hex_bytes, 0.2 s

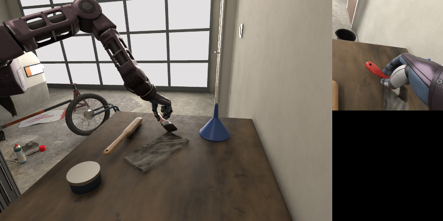R -31 327 686, 0 100 0, 90 0 43, 12, tips 12 25 105, 19 49 105, 6 51 105, -8 36 47, -18 35 43. Camera 381, -2 40 92, 100 4 0

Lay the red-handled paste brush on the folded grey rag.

7697BD7F28067F19C8FFE800800800800800800800800800800800800800800800
